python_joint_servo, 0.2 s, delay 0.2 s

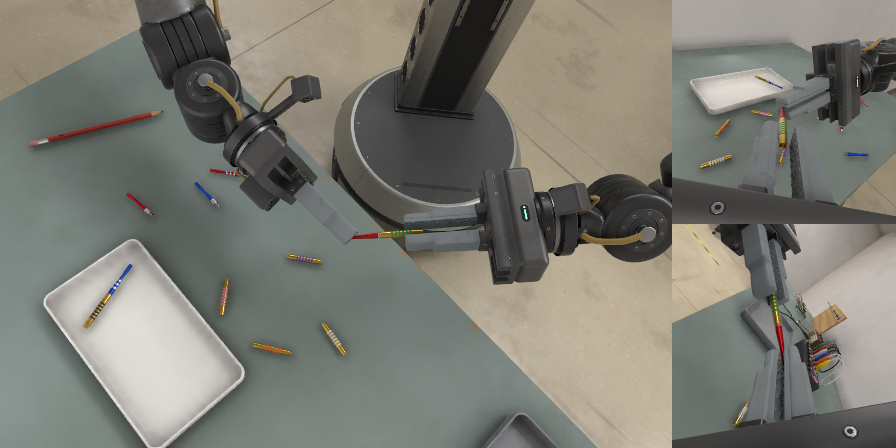R joints 80 70 -96 99 8 19 -164, 643 -323 125, 66 75 -7, 34 -22 92, 3. L joints 78 -12 -51 41 -52 13 41, 644 -249 141, 6 -97 -25, -100 -5 -5, 13. Torso joints 570. Camera 875 -381 636, -42 9 -90, -4 99 11
right.servo_j([1.403, 1.213, -1.668, 1.727, 0.139, 0.336, -2.859])
right.gripper.move(0.003)
left.servo_j([1.364, -0.204, -0.890, 0.723, -0.899, 0.230, 0.718])
left.gripper.move(0.013)
torso.move(0.570)

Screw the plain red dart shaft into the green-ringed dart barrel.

right.servo_j([1.403, 1.213, -1.668, 1.726, 0.138, 0.337, -2.859])
right.gripper.move(0.000)
left.servo_j([1.364, -0.203, -0.891, 0.725, -0.900, 0.229, 0.718])
left.gripper.move(0.000)
